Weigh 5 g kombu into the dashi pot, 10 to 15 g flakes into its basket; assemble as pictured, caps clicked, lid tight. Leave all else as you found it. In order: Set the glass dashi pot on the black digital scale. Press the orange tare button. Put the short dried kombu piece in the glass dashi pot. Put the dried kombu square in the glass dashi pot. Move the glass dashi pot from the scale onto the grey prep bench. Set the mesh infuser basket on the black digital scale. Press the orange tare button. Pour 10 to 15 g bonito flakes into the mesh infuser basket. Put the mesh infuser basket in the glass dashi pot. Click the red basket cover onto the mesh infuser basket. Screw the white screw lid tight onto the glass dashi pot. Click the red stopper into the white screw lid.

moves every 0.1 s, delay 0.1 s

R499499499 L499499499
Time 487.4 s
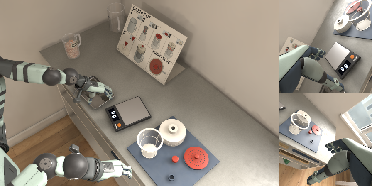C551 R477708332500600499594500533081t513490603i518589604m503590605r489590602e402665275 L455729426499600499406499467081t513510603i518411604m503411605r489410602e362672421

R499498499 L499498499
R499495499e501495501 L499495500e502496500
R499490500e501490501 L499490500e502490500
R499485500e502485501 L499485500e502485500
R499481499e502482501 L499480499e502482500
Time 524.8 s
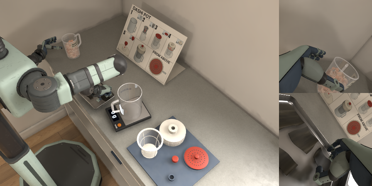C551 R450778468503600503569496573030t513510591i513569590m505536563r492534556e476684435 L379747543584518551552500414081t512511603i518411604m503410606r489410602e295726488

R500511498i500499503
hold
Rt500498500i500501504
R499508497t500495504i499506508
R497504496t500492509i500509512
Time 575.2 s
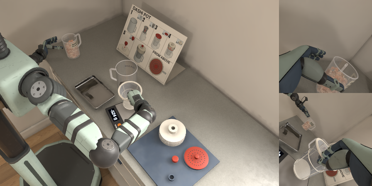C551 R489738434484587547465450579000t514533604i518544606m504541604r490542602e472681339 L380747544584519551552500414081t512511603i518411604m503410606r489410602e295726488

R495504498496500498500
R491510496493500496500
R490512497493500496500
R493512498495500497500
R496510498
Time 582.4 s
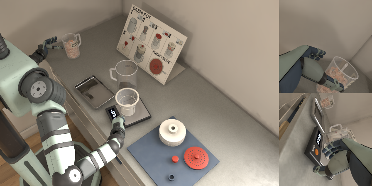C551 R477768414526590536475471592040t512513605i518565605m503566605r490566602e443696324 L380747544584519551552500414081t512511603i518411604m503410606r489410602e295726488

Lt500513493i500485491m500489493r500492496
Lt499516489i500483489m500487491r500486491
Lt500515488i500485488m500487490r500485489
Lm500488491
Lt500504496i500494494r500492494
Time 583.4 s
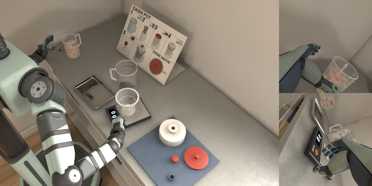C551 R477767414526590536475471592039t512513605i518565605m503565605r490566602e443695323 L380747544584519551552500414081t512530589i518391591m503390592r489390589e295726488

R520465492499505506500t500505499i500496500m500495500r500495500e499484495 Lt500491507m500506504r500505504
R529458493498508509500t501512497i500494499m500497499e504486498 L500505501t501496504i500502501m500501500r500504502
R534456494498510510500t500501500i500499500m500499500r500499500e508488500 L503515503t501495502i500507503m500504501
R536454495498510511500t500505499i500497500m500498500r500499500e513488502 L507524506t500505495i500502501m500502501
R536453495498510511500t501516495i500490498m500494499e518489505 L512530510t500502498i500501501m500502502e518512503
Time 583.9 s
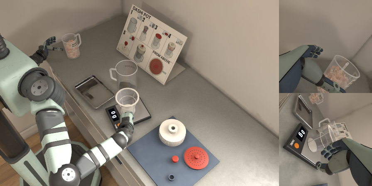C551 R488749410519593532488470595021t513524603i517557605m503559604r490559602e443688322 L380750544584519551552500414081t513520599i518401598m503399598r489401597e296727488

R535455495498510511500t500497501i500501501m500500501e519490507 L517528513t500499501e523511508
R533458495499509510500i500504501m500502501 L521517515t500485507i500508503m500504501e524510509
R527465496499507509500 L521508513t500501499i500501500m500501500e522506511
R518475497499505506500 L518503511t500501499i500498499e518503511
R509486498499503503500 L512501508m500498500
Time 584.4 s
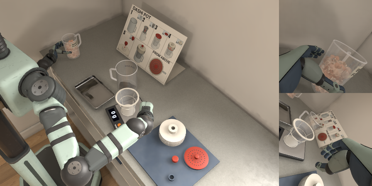C551 R506727407505596527509473596024t513522604i518558606m503558605r490559602e453682325 L390761551584519551552500414081t513515600i518406601m503403600r489401597e307732491

R502494499
hold
hold
hold
hold
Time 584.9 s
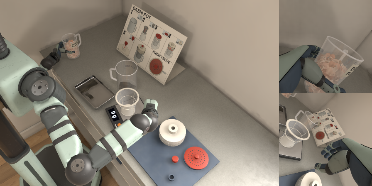C551 R508724407503597526512474596026t513520605i518559606m503559606r490559602e455681326 L393762553584519551552500415081t513519598i518402599m503401600r489401597e310733493

Lt500499501i500501501m500502501r500500501
Lt500496503i500505503m500506503r500504503
Lt500492505i500508505m500509505r500507505
Lt500490505i500510505m500511504r500510504
Lt500490504i500511504m500511502r500511503
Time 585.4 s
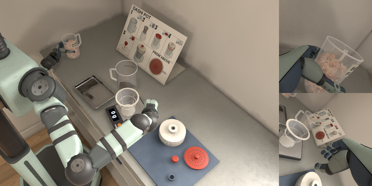C551 R508724407503597526512474596026t513520605i518559606m503559606r490559602e455681326 L393762553584519551552500415081t513516601i518406601m503406603r489404599e310733493

Lt500490502i500511502m500511500r500511501
Lt500499500i500498499m500501500r500507500
Lt500489503i500501501m500502501r500502500
Lt500477504i500507502m500505501r500501500
Lt500468503i499515503m500509501r500502501
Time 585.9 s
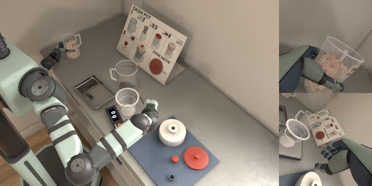C551 R508724407503597526512474596026t513520605i518559606m503559606r490559602e455681326 L393762553584519551552500414081t513509604i518412604m503415605r489417602e310733493

Lt500470502r500506501
Lt499470502i500517504m500513500
Lr501506501
Li500518504r501506501
hold
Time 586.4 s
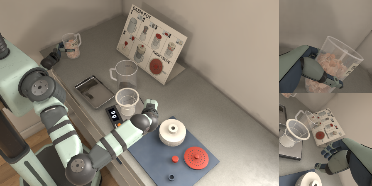C551 R508724407503597526512474596026t513520605i518559606m503559606r490559602e455681326 L393762553584519551552500415080t513506605i518412605m503415605r489416602e310733493

hold
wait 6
L500498500
L499491500
L500483499499501500500
L507478495498504500500t501467502r500504500
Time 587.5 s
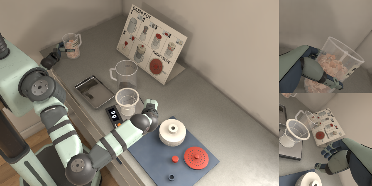C551 R508724407503597526512474596026t513520605i518559606m503559606r490559602e455681326 L393761553584519551552500414080t512507604i518414605m503416605r489417602e310732493

L517478488497508500500
L528480479495513501500
L534482471493517501500e498493509
L534484465492519501500e497493508
L530485460492519501500
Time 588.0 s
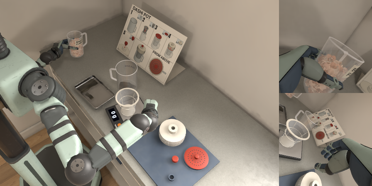C551 R508724407503597526512474596026t513520605i518559606m503559606r490559602e455681326 L405750544591524534536494407080t512507604i518413605m503416605r489417602e308728498

L526485457492518501500
L523486455492518501500
L521486454492518500500e500495506
L519487452493517500500
L517488451493516501500
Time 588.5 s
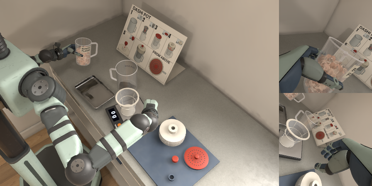C551 R508724407503597526512474596026t513520605i518559606m503559606r490559602e455682326 L419743520596528498504480402080t512507604i518413605m503416605r489417602e307725502

L516488450493516501500
L515490450493516501500
L515491450493516501500e513503503
L514492450493516501500e516505502
L514492450493515500500
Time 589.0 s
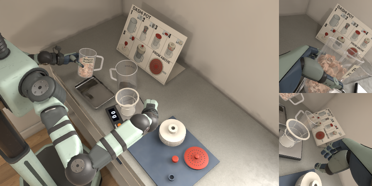C551 R508724407503597526512474596026t513520605i518559606m503559606r490559602e455681326 L429738492590528467477467409080t512507604i518413605m503416605r489417602e313726504

L515493449494515500500
L516494449494515501500
L517495449494515501500e534507502
L518496450493515501500e537508499
L519497450493515501500
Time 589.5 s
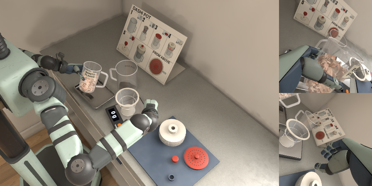C551 R508724407503597526512474596026t513520605i518559606m503559606r490559602e455681326 L437735464577523441454456423080t512507604i518413605m503416605r489417602e327730505

L520497451494514501500
L522498451494515500500e545504491
L524500452494515500500e545504486
L526501454494514501500e544502484
L525501459495512501500e541499483
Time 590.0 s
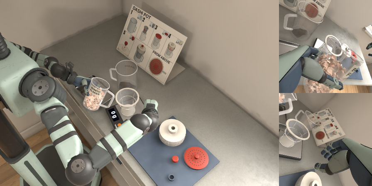C551 R508724407503597526512474596026t513520605i518559606m503559606r490559602e455682326 L449734437558516420437447443080t512507604i518413605m503416605r489417602e349733501

L520501469496509500500e531498486
L513501480497507500500e521498491
L505500491
hold
hold
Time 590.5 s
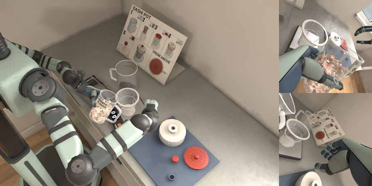C551 R508724407503597526512474596026t513520605i518559606m503559606r490559602e455681326 L458734422545511411430443457080t512507604i518413605m503416605r489417602e364732495

hold
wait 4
L498499500
hold
hold
L500499502495500505500
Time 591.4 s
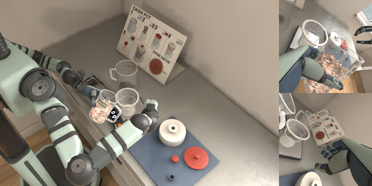C551 R508724407503597526512474596026t513520605i518559606m503559606r490559602e455681326 L458734422545511412430443457080t512507604i518413605m503416605r489417602e363732495

L501499504491500511500
L502498506489500515500
L503498506488500516500
L505497506487500516500e518490500
L506497506487500517500e518490499
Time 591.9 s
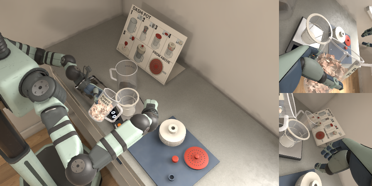C551 R508724407503597526512474596026t513520605i518559606m503559606r490559602e455681326 L459734425544506410443425467080t512507604i518413605m503416605r489417602e369729497

L507495506487500517500e519488499
L507495506487500516500e518487500
L506495506487500516500e517488499
L505494505488501516500e517488499
L505493505488501516500e517487498
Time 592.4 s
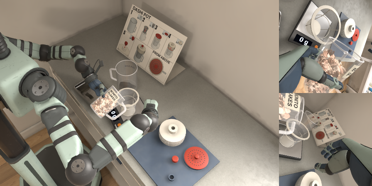C551 R508724407503597526512474596026t513520605i518559606m503559606r490559602e455681326 L463732428543498410470405488080t512507604i518413605m503416605r489417602e377723496

L505493505487500516500e516484502
L506493506487500517500e516480505
L507493506488500516500e516478506
L507493506489500514500e514479505
L505494505491500511500e511482504
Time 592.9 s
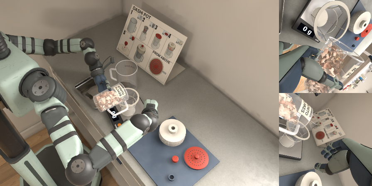C551 R508724407503597526512474596026t513520605i518559606m503559606r490559602e455681326 L467728431545490411500401511080t512507604i518413605m503416605r489417602e385714498

L502496503495500507500
hold
hold
hold
hold
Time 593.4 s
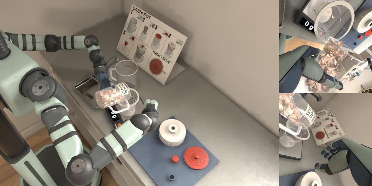C551 R508724407503597526512474596026t513520605i518559606m503559606r490559602e455681326 L469727432546488412512403520080t512507604i518413605m503416605r489417602e388710499

hold
hold
hold
hold
L490499493499500501500
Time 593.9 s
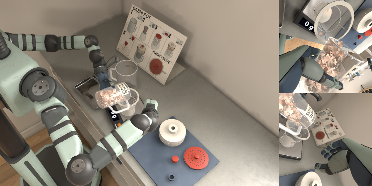C551 R508724407503597526512474596026t513520605i518559606m503559606r490559602e455681326 L469727432546488412512403519080t512507604i518413605m503416605r489417602e388710499

L486498490498500502500e494505503
L504499505498500502500e506488505
L524498520
L506499506
L479499484
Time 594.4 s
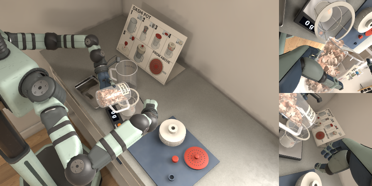C551 R508724407504597526512474596026t513520605i518559606m503559606r490559602e455682326 L471727434547487412514403522080t512507604i518413605m503416605r489417602e390706500

L491499495
L517498515
L505499504
L479500483e488518499
L482500488
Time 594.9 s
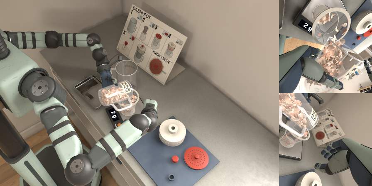C551 R508724407503597526512474596026t513520605i518559606m503559606r490559602e455682326 L471727434546487412514403522080t512507604i518413605m503416605r489417602e390706500

L503498505
L510498510
hold
hold
hold
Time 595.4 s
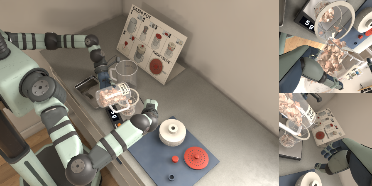C551 R508724407503597526512474596026t513520605i518559606m503559606r490559602e455682326 L469727433547487412514403522080t512507604i518413605m503416605r489417602e389707500

hold
hold
hold
hold
hold
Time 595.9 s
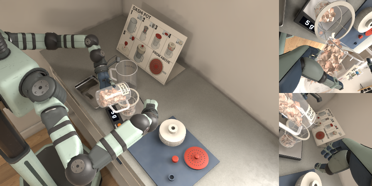C551 R508724407503597526512474596026t513520605i518559606m503559606r490559602e455682326 L469727433547487412514403522080t512507604i518413605m503416605r489417602e389708500

hold
hold
L489499492
L484499489
L504499504
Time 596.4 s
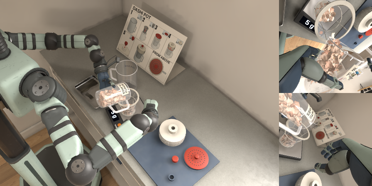C551 R508724407503597526512474596026t513520605i518559606m503559606r490559602e455682326 L468727432547487412514403522080t512507604i518413605m503416605r489417602e388709501

L524499519
L506499505
L478500483e487519499
L481499488
L502498505
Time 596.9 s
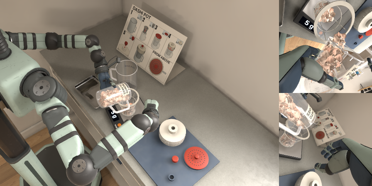C551 R509724407503597526512474596026t513520605i518559606m503559606r490559602e455682326 L468727431547487412514403522080t512507604i518413605m503416605r489417602e388709500

L510499509
hold
hold
L498498500
hold
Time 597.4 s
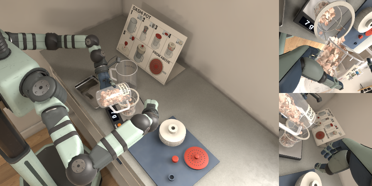C551 R508724407503597526512474596026t513520605i518559606m503559606r490559602e455682326 L469727433546487412514403522080t512507604i518413605m503416605r489417602e389708500

hold
hold
hold
hold
hold
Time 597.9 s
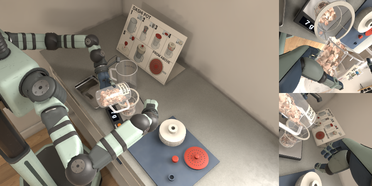C551 R508724407503597526512474596026t513520605i518559606m503559606r490559602e455682326 L469727433547487412514403522080t512507604i518413605m503416605r489417602e389708500

hold
hold
L489500492
L484500488
L504499504
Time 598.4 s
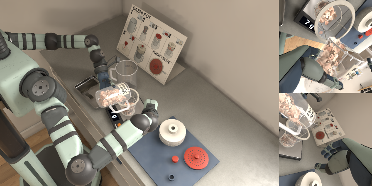C551 R508724407503597526512474596026t513520605i518559606m503559606r490559602e455682326 L468727432547487412514403521080t512507604i518413605m503416605r489417602e388709500

L524499520
L506499505
L477499483e487519499
L481498487
L503498505
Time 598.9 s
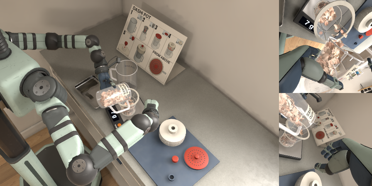C551 R509724407503597526512474596026t513520605i518559606m503559606r490559602e455681326 L468727431546487412514403521080t512507604i518413605m503416605r489417602e388709500

L510499509
L505500504
L500500501
hold
hold
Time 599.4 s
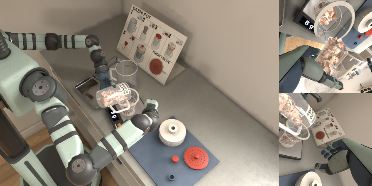C551 R508724407503597526512474596026t513520605i518559606m503559606r490559602e455681326 L470727433547487412514403522080t512507604i518413605m503416605r489417602e389708500

hold
L499499500
hold
hold
hold
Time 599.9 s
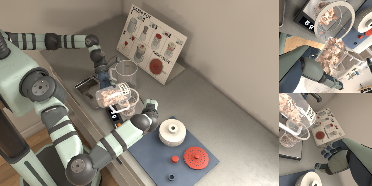C551 R508724407503597526512474596026t513520605i518559606m503559606r490559602e455681326 L469727433547487412514403522080t512507604i518413605m503416605r489417602e389708500

L489499493
L484499489
L503499503
L523499518
L506499505
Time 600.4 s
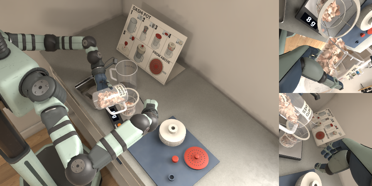C551 R508724407504597526512474596026t513520605i518559606m503559606r490559602e455681326 L467727431547487412514403522080t512507604i518413605m503416605r489417602e388709500

L479499484e488518500
L482498488
L502498505
L510499509
hold
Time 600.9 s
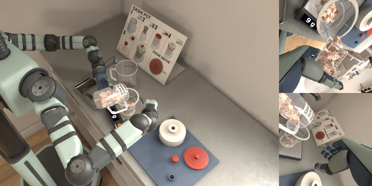C551 R508724407504597526512474596026t513520605i518559606m503559606r490559602e455682326 L468726432547487413514403521080t512507604i518413605m503416605r489417602e388709500

hold
hold
L497498500
hold
hold
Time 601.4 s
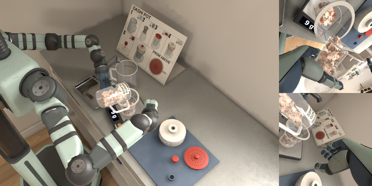C551 R508724407503597526512474596026t513520605i518559606m503559606r490559602e455682326 L469727433547487412514403522080t512507604i518413605m503416605r489417602e389708500

L489500493
L484499488
L503499503
L523499519
L506499505
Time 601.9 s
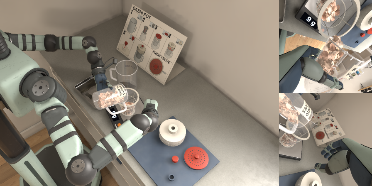C551 R508724407503597526512474596026t513520605i518559606m503559606r490559602e455682326 L467727431547487412514403521080t512507604i518413605m503416605r489417602e388709500

L478499484e488518499
L482498488
L503498504
L510499509
L505500504
